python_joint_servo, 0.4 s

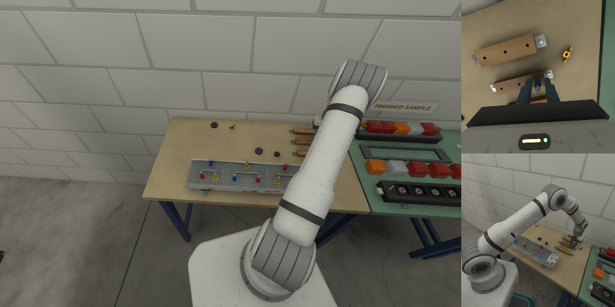R joints 45 55 78 0 47 -16, 512 -459 41, 0 0 -100, -49 -87 0, 26. Torso joints 572. Base. Head -15 52. Camera -3 130 747, 60 -17 -78, -27 -96 0
arm.servo_j([0.794, 0.960, 1.364, 0.001, 0.822, -0.279])
arm.gripper.move(0.026)
torso.move(0.572)
base.move(0.000, 0.000, 0.000)
head.move(-0.269, 0.901)

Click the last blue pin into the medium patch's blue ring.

arm.servo_j([0.793, 0.962, 1.362, 0.001, 0.823, -0.278])
arm.gripper.move(0.000)
base.move(0.000, 0.000, -0.001)
head.move(-0.268, 0.901)
